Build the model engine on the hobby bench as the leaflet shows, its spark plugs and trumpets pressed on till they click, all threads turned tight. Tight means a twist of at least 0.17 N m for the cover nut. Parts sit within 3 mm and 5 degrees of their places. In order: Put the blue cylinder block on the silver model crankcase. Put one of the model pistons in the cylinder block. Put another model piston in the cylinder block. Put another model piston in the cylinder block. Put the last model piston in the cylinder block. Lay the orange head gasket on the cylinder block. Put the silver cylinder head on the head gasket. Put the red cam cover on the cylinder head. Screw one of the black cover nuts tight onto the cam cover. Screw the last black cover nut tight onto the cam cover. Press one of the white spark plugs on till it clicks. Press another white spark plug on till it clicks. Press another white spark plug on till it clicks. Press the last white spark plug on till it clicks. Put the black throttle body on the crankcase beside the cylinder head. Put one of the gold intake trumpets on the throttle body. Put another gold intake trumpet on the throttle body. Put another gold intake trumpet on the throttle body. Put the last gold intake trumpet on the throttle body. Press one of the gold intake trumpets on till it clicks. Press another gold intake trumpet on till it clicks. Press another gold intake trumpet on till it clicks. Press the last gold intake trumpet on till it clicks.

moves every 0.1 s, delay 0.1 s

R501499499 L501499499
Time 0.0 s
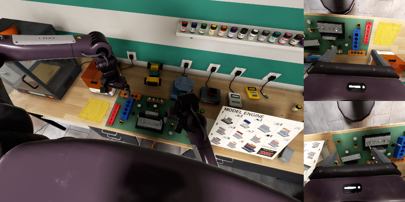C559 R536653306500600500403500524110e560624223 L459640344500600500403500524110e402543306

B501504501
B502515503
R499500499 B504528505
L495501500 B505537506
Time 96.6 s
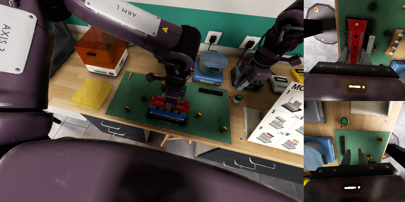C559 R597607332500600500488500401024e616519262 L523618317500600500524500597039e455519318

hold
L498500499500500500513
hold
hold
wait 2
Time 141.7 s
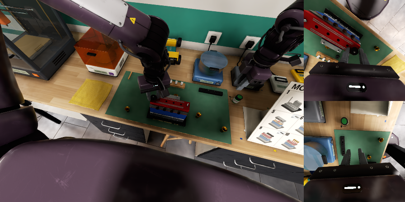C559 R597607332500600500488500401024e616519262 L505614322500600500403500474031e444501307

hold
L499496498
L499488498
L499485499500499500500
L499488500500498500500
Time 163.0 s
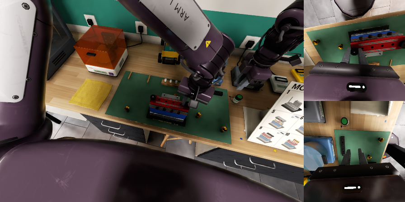C559 R597607332500600500488500401024e615519262 L541614312500600501412500547029e480495293

hold
L500500500500492500500
L500500500500480500500
L499500499500467500500
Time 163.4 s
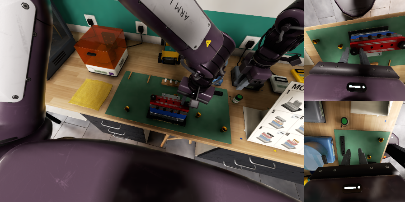C559 R597607332500600500488500401024e615519262 L541614312500600501408499538031e480496294

L498500499500457500500
L499499499500451499500
L499499499500450499500
L499499500501449500500
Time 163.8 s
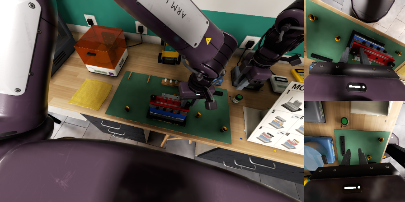C559 R597607332500600500488500401024e615519262 L541614312500600500404500473031e477501301

L499499500501449500500
L499500499500450500500
L498500499500449499500
L499499499501449499500
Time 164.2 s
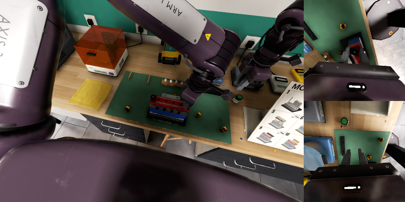C559 R597607332500600500488500401024e615519262 L541614312499600500449500414031e474507307

L499499499500450500500
L499499499500450500500e499512509
L499500499500449500500
L499500499501449500500
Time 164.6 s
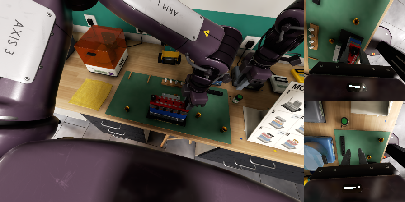C559 R597607332500600500488500401024e615519262 L541614312500600500524500403031e473512311

L498499499501449500500
L498499499500450499500
L499500499500450499500e498513507
L499500499500449500500
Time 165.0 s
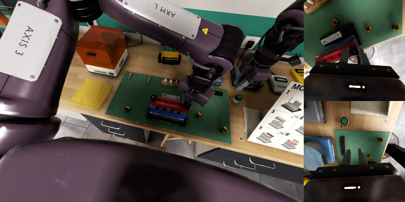C559 R597607332500600500488500401024e615519262 L541614312500600500585500447031e471518315

L499499499501449500500e502505501
L499499499501450500500e501502500
L499499499500450500500e502500499
L499499499500449499500e501502501
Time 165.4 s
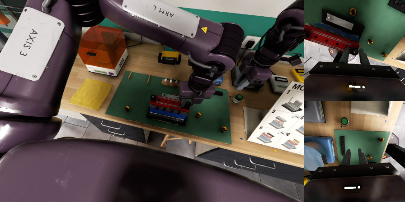C559 R597606332500600500488500401024e615519262 L541613312500600501598500521031e471519316

L499500499500449499500e501499500
L498500499500449500500e502501500
L499499499500450500500e502500499
L499499499500450500500e501502500
